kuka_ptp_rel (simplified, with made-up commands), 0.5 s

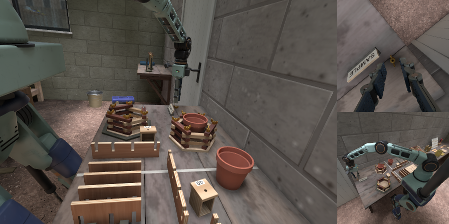R joints -38 78 12 45 -14 58 -107, 525 457 60, 0 0 -100, 42 91 0, 30. Torso joints 364. Base. Camera 330 -398 334, 16 91 -38, 99 -14 8

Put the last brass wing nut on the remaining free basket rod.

PTP_REL {A1 -0.41, A2 4.02, A3 -0.41, A4 -3.27, A5 0.18, A6 -0.81, A7 1.78}
